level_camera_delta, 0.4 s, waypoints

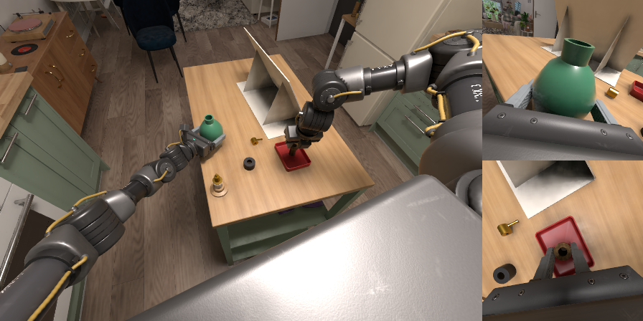R 198 580 483, -2 95 32, 100 0 7, 31. L -115 606 569, 53 22 82, 84 0 -55, 92. Base. Head -24 55. Camera 652, 0 82 58, 100 0 0

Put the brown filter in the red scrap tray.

R500508500500500500469 L500500500500500500490 B500500500
